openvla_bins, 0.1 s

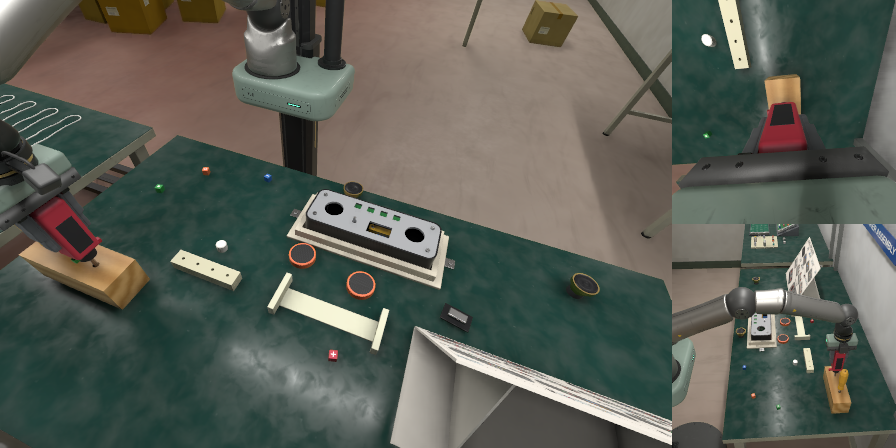R -417 11 475, -7 65 76, -35 70 -63, 42. Base. Camera 550, 6 -65 -76

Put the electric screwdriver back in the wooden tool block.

128 129 128 127 128 128 132 128 128 128
